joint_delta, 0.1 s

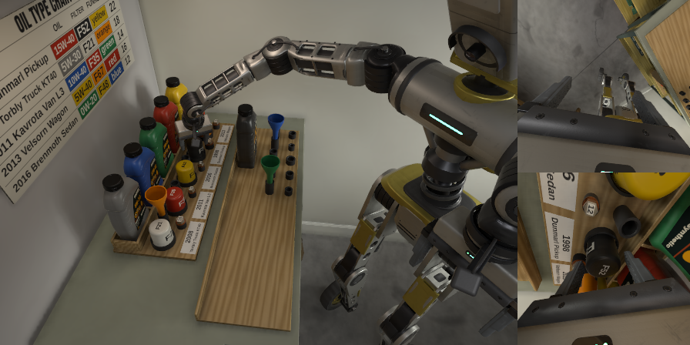R joints 71 67 -97 58 -104 64 -85, 422 -628 70, -3 -34 -94, 99 -10 1, 72. L joints 108 59 -82 124 -69 104 -112, 333 216 354, 0 0 -100, 0 -100 0, 110. Torso joints 479. Base. Camera 690 278 812, -36 -62 -69, -86 50 0

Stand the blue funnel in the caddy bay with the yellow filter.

R533533511544491540498500 B500500500
